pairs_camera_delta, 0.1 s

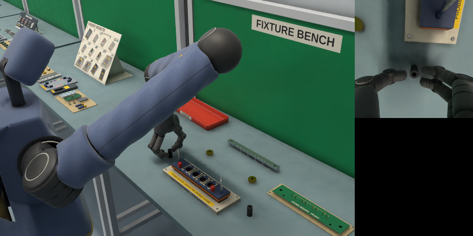R -34 141 1619, 6 87 48, -80 33 -50, 28, tips 0 -27 159, 15 24 161, -15 24 160. Base. Camera 927, -5 -87 -49

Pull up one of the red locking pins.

position x=-1 y=-15 z=-8 grip=-1 thumb thumb_x=+0 thumb_y=+0 thumb_z=+0 index index_x=+0 index_y=+0 index_z=+0 middle middle_x=+0 middle_y=+0 middle_z=+0 | base forward=+0 left=+0 turn_left=+0.0
